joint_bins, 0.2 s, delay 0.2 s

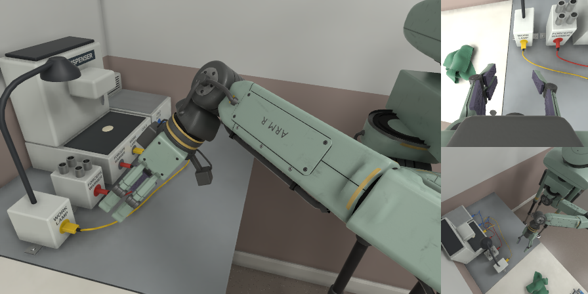R joints -83 109 70 131 97 75 131, 696 98 160, 61 12 -79, -6 -98 -19, 70. Torso joints 578. Base. Camera 528 458 503, 3 -85 -53, -99 -8 8

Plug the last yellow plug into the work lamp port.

done
